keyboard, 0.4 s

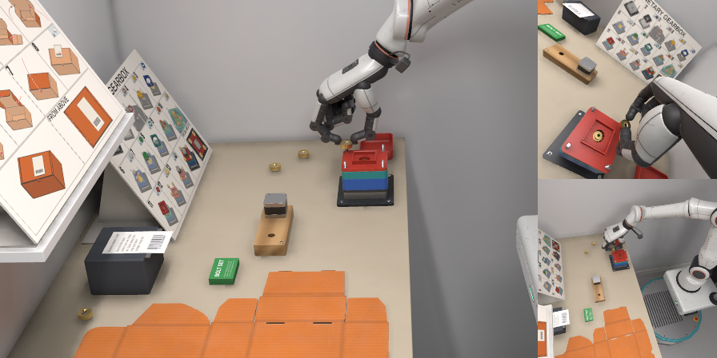R 94 784 1720, -2 100 -1, -99 -1 12, 7, tips 25 47 155, 25 86 157, 9 64 89, -14 61 80, -31 60 73. Base. Camera 1677, -4 44 90, 100 9 0

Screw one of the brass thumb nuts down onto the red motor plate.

> f4 e8 j1 x7 thumb 0 1 0
